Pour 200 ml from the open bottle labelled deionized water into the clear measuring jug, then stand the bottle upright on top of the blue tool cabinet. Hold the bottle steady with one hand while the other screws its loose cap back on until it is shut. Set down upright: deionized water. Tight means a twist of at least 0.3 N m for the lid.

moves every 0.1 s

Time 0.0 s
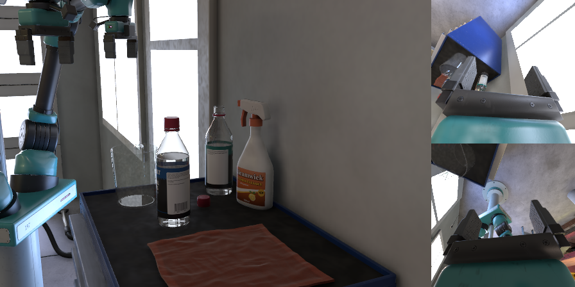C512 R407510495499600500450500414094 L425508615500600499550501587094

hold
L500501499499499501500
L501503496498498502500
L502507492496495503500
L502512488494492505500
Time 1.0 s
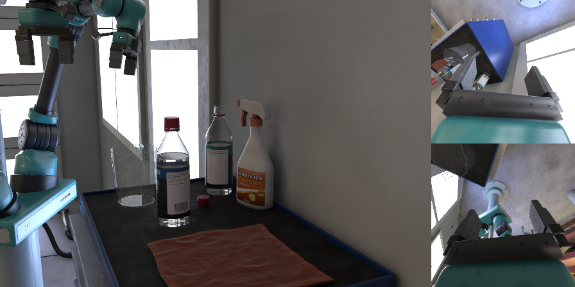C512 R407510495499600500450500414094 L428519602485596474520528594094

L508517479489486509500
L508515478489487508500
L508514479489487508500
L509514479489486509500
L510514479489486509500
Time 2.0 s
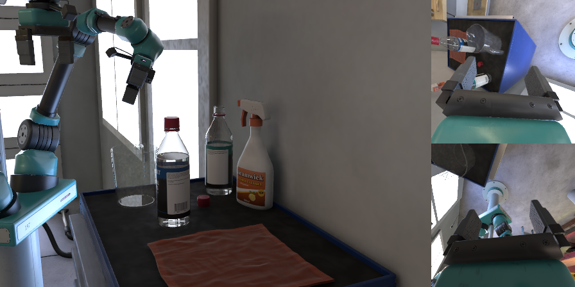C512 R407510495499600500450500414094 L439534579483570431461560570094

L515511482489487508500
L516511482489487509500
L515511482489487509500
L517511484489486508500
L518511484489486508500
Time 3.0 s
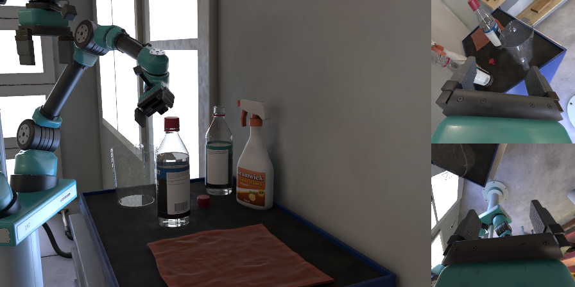C512 R407510494499600500450500414094 L457546562507535407420558516094

L520510489489487508500
L521512490489486508500
L521512491489486508500
L521512491489487509500
L522513493489487509500
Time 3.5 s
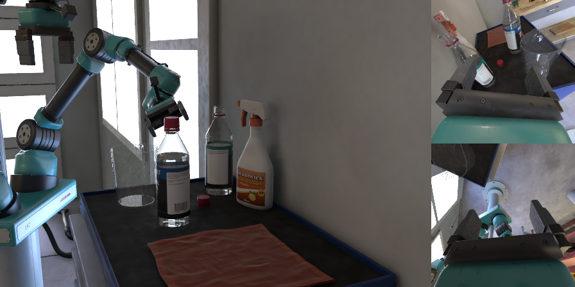C512 R407510495499600500450500414094 L470553556529518406412542481094

L521513493489486508500
L522514494489486508500
L521513495489487508500
L522514496489486509500
L522515496489486509500
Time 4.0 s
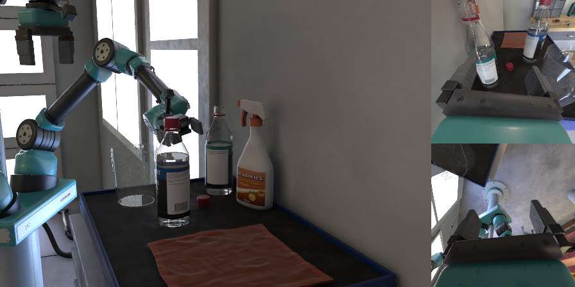C512 R407510495499600500450500414094 L482561553551506414415521451094

L522516497488486508500
L520516498489487508500
L518514499491489507500
L513510499493491505500
L509507500495494503500
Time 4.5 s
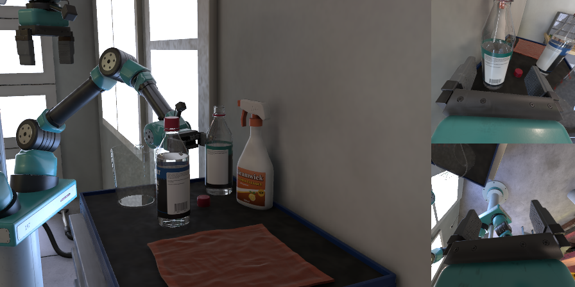C512 R407510495499600500450500414094 L491568552567500426426502433094

L504503500497497502500
L502501500
hold
hold
L501500499500500500493
L504502497
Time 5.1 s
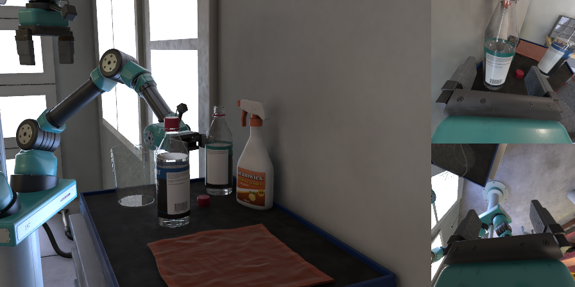C512 R407510495499600500450500414094 L492568552568500427427500432092

L508505494
L515510489
L521513485
L522511483
L521509483
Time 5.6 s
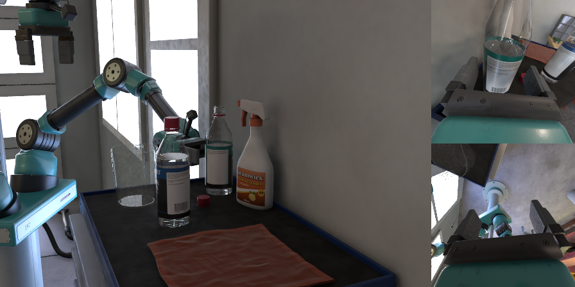C512 R407510495499600500450500414094 L500573546568500427427500432087

L517505484
L514502486
L509500491
L506500494
L502500497
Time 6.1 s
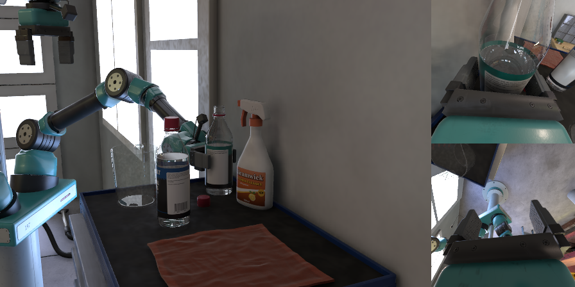C512 R407510495499600500450500414094 L507574540568500427427500432087

hold
hold
hold
L500500500500500500495
hold
hold
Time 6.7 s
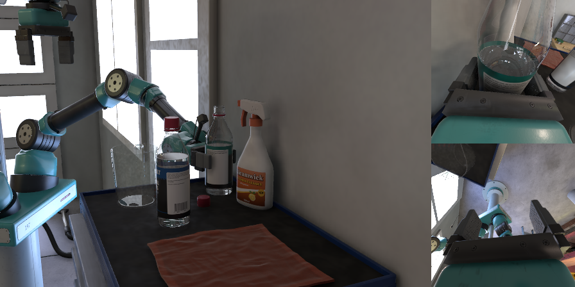C512 R407510495499600500450500414094 L507574539568500427427500432082

L500500500500500500495
hold
L500500500500500500495
hold
L500500500500500500495
